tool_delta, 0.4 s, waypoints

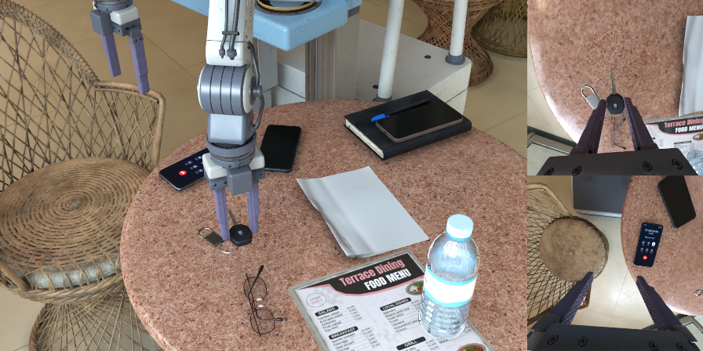R -265 558 1021, 0 100 0, 68 0 -73, 80. L -67 669 736, 0 100 0, 95 0 31, 34. Camera 733, -3 61 79, 100 4 0

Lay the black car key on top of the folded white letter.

R500500500 L521672494500500500497
